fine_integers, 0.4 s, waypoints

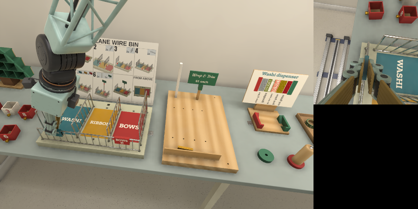R 917 471 72, 26 28 -92, 74 -67 0, 8. Camera 373 439 603, 57 -46 -68, -59 -80 6
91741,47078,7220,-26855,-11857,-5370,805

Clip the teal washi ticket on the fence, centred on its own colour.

91702,46962,6818,-26947,-11896,-5236,1834
